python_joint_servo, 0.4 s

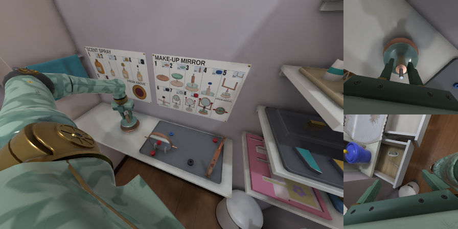R joints 109 21 -147 134 103 -88 86, 262 -271 953, -4 -54 -84, -75 57 -33, 110. L joints 31 95 -53 87 117 -75 54, 316 620 972, 1 0 -100, 66 -75 1, 36. Torso joints 411. Base. Head 42 41. Camera 106 57 1457, 56 51 -65, 67 -74 0
right.servo_j([1.898, 0.375, -2.559, 2.336, 1.802, -1.538, 1.507])
right.gripper.move(0.110)
left.servo_j([0.535, 1.659, -0.925, 1.516, 2.050, -1.303, 0.951])
left.gripper.move(0.036)
torso.move(0.411)
base.move(0.000, 0.000, 0.000)
head.move(0.732, 0.713)

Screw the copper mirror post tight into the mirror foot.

right.servo_j([1.902, 0.375, -2.559, 2.339, 1.804, -1.539, 1.508])
left.servo_j([0.639, 1.652, -1.011, 1.511, 2.051, -1.328, 1.807])
torso.move(0.410)
head.move(0.732, 0.710)
